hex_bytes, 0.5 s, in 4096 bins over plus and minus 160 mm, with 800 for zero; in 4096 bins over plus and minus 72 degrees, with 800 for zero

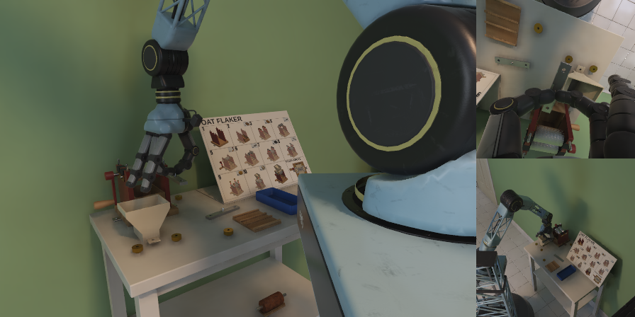R -169 199 753, -1 100 1, -65 0 -76, 0, tips 0 -13 158, 30 103 173, 0 8 161, -30 103 173. Base. Camera 1155, -1 22 98, 100 4 0

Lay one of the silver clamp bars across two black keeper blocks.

1FC9AF5828027FF7A2FFF8008008008007C9813800800800800800800800800800
